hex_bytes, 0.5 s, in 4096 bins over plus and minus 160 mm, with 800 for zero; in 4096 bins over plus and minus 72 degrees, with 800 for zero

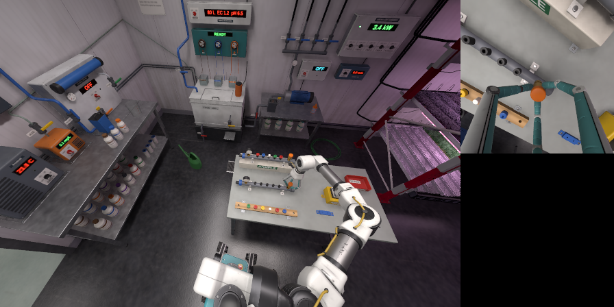R 424 1022 488, 0 100 0, 100 0 -7, 24, tips 0 -17 199, 18 8 199, -17 10 199. Base. Camera 1118, 0 80 60, 100 1 0

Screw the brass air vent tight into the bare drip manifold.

80880280E80E802E42F2380080080080D8187FF800800800800800800
